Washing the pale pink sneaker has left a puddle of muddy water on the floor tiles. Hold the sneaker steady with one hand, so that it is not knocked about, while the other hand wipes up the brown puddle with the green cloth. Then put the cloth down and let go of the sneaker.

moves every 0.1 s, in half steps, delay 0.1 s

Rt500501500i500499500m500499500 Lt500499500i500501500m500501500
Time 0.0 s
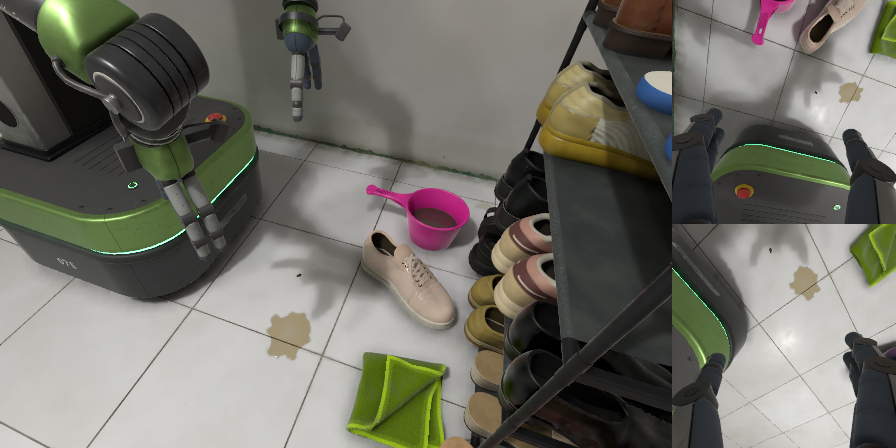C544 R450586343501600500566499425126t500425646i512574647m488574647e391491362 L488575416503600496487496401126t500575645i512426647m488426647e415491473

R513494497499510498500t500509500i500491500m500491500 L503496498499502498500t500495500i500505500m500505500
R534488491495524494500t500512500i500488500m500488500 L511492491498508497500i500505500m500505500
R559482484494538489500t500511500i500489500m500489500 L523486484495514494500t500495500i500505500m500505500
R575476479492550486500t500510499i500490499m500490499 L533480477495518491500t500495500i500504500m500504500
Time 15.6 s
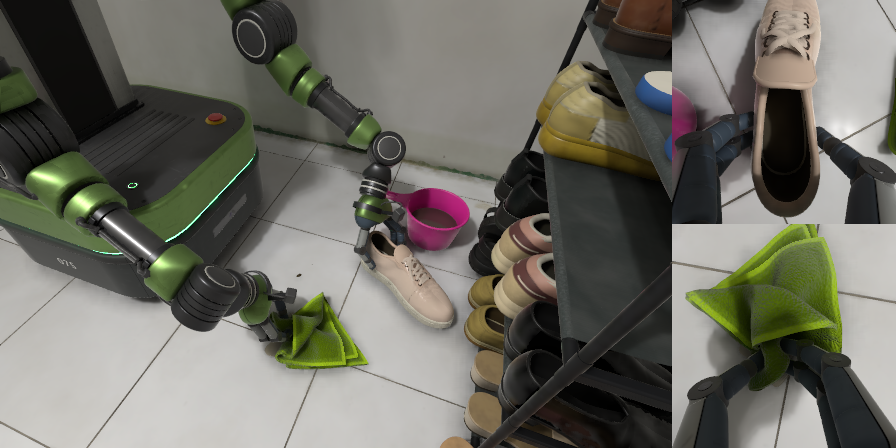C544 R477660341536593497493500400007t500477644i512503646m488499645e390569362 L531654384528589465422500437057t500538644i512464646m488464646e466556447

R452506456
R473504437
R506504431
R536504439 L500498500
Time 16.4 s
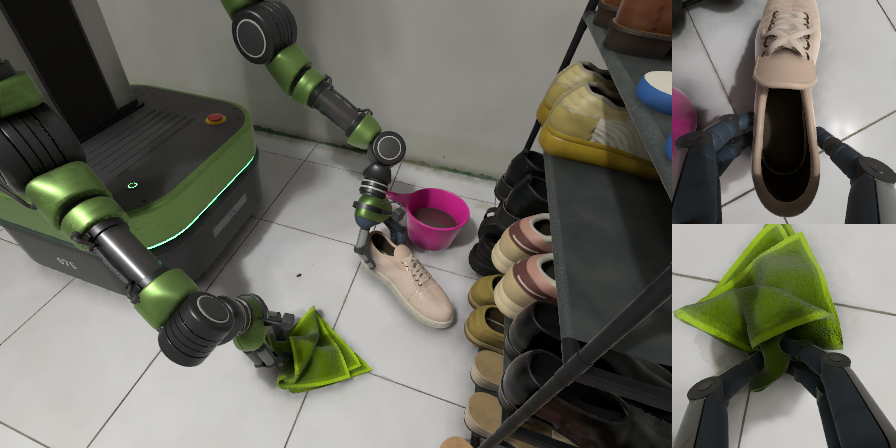C544 R479661329536593498494500400007t500477644i512503646m488499645e396568357 L531654384528589465422500437057t500538644i512464646m488464646e466556447

R532504569 L500498500
R510504577 L500498500500500500500
R480506575
R457506565
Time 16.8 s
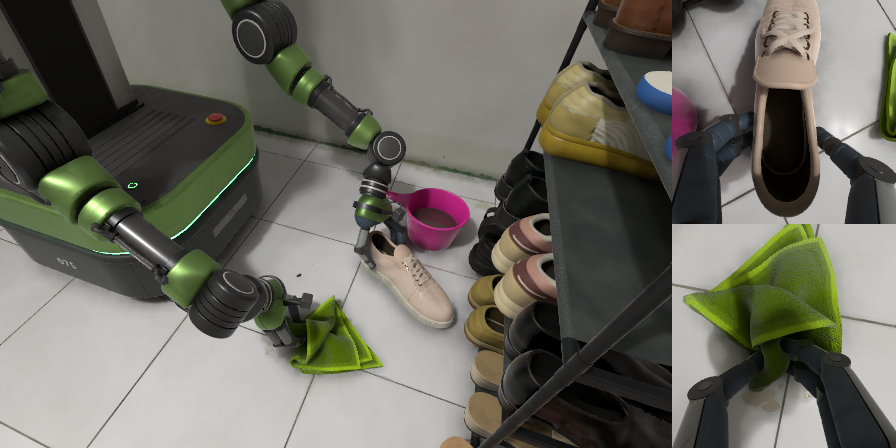C544 R484660339536593497493500400007t500477644i512503646m488499645e397568359 L531654384528589465422500438057t500538644i512464646m488464646e466556447

R437506540
R426506516
R428506483
R436506459
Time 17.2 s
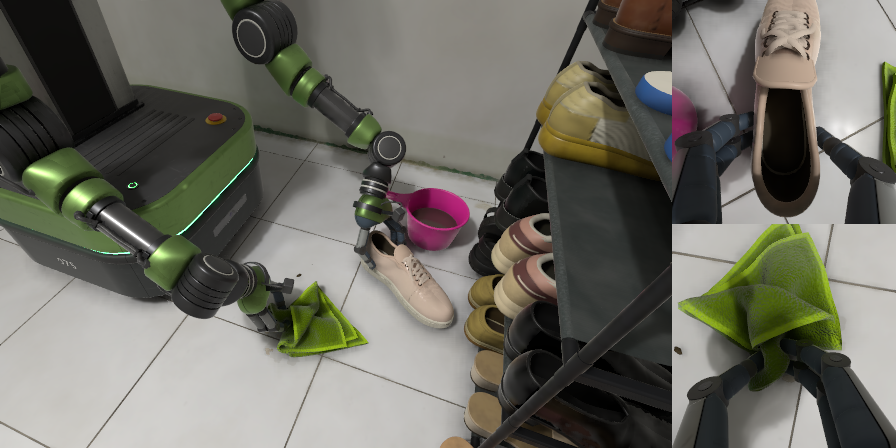C544 R474661345536593498493500400007t500477644i512503646m488499645e387569364 L531654384528589465422500438057t500538644i512464646m488464646e466556447

R456504438
R477504426
R506504424
R530504428 L500498503
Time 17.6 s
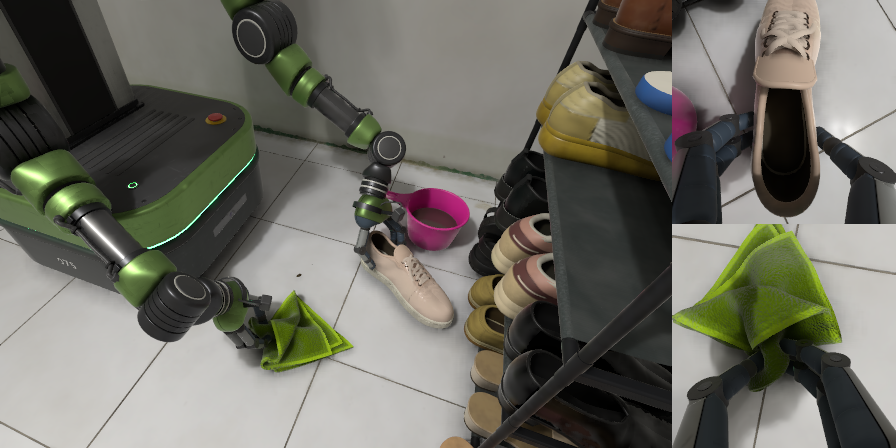C544 R468661335536593498494501400007t500476644i512503646m488499645e385569366 L531654384528589465422500438057t500538644i512464646m488464646e466556447

R552504446
R567500465
R573484486497504500500 L500498500
R572464497497508500500
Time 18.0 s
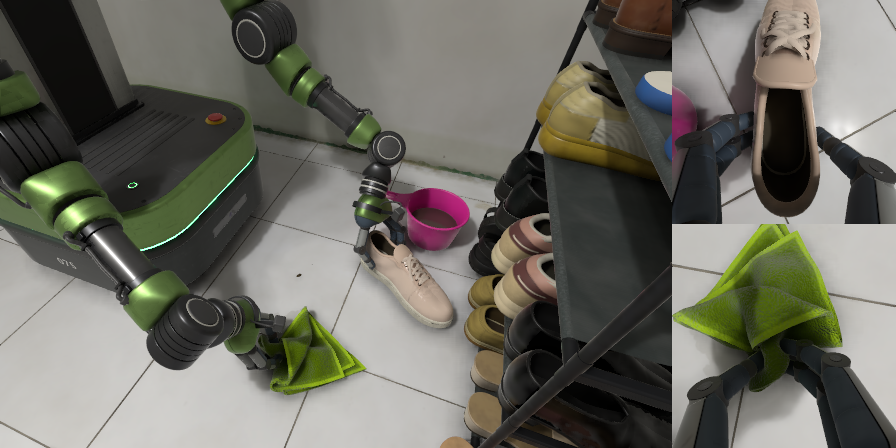C544 R476660327536593498494501400007t500477644i512503646m488499645e394568358 L531654385528589465422500438057t500538644i512464646m488464646e465556447

R572436497498512497500
R575418489496516495500
R589426480498524494500
R604448476498530491500
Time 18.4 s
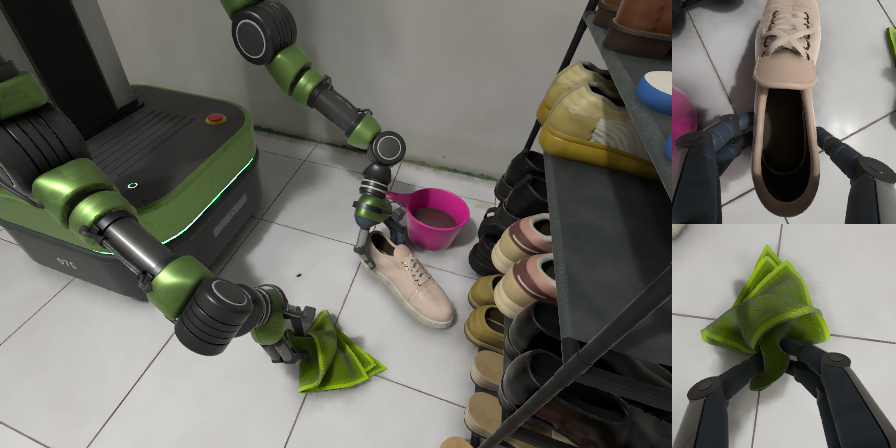C544 R489650325537593494486499401007t500477644i512503646m488499645e398568356 L531654385528589465422500438057t500538644i512464646m488464646e465556447

R611478473498534491500
R607506474498534491500
R586532480499528493500
R564552485499522493500
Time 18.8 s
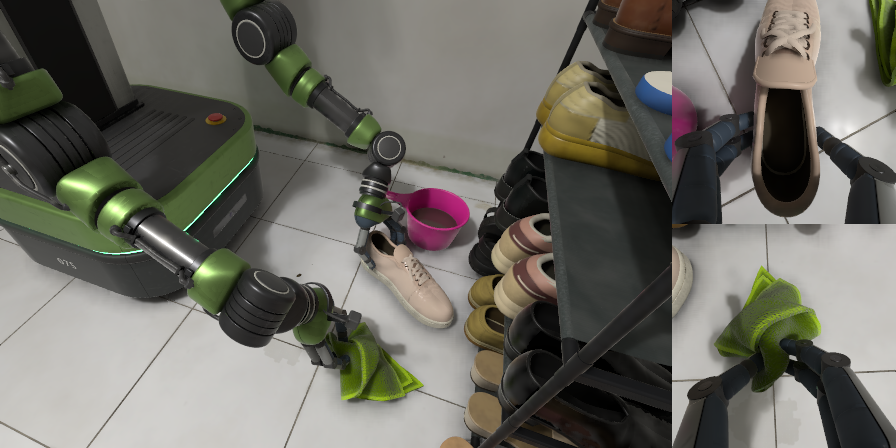C544 R508647321538591486467499406007t500477644i512503646m488500646e408565352 L531654385528589465422500438057t500538644i512464646m488464646e465556448

R541560490499516496500
R527556492498512497500
R515536496
R506518498499504498500 Lt500472494i500523494m500523494
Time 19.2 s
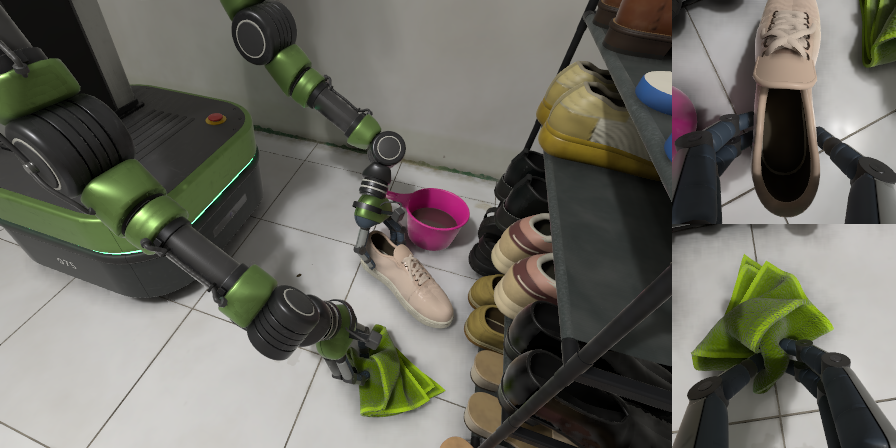C544 R515657319539590481458499409007t500477644i512503646m488500646e420560347 L531654384528589465422500438057t500538644i512464646m488464646e465556448

R500504500
hold
hold
Rt500526489i500480488m500481488
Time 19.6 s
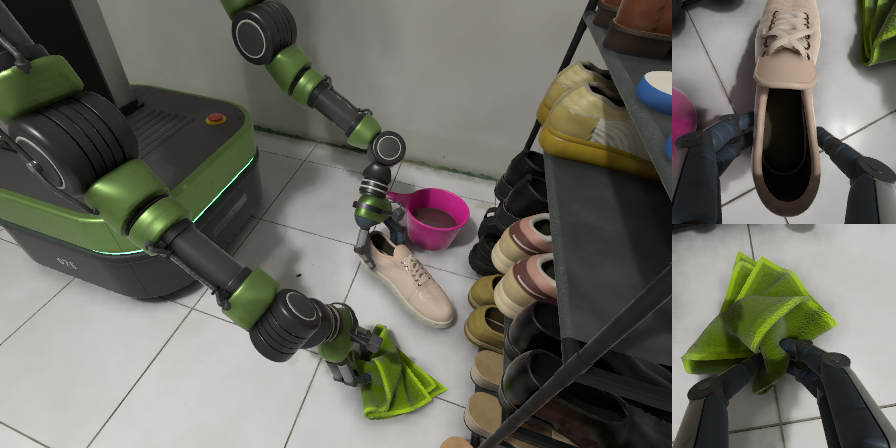C544 R515658318539590481457499410007t500477644i512503646m488500646e423559346 L531654385528589465422500438057t500538644i512464646m488465646e465556448

R498498501t500515495i500494496m500496496
R497496502t500492501i500523501m500525502
R497494502t500476502i500536502m500542502
R494494502t500472501i500541499m500540501
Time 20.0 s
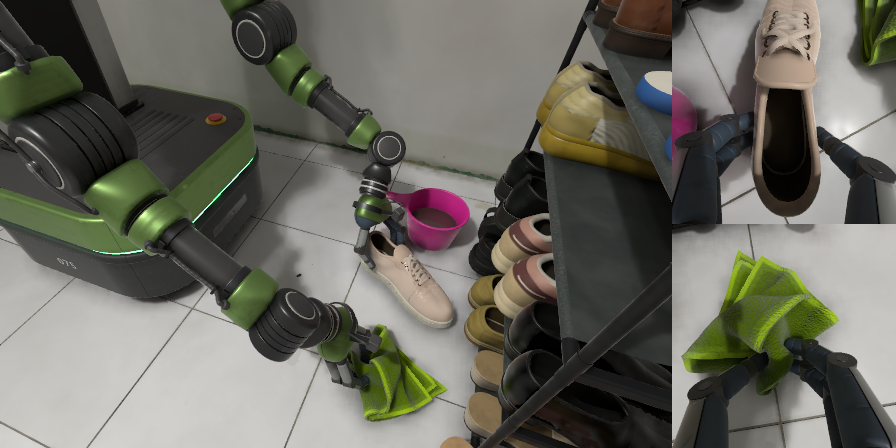C544 R515658319539590481457499410020t500475644i512514647m488511647e422559346 L531654385528589465422500438057t500538644i512464646m488465646e465556448

R494494502t500474500i500533498m500531499
R494494502t500485499i500516498m500515498
Rt500497500i500505500
Rt500503500i500499500
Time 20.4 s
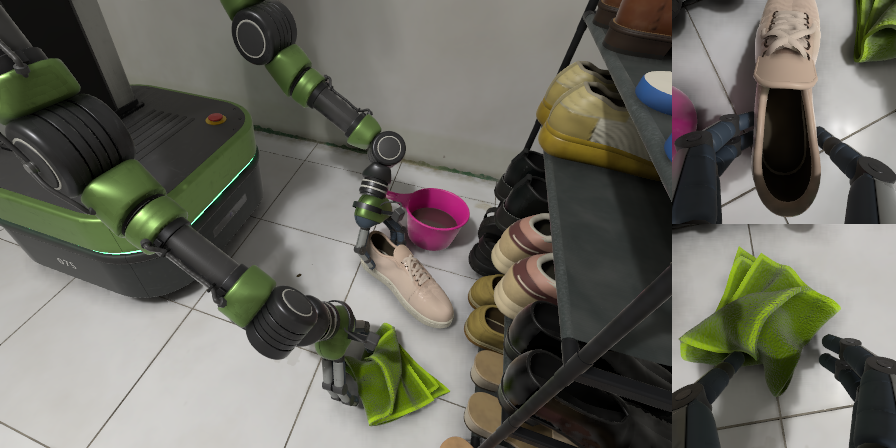C544 R514657319539590481457499410085t500446645i512549646m488547647e420560347 L531654384528589465422500438057t500538644i512464646m488465646e465556448

Rt500505500
hold
hold
hold
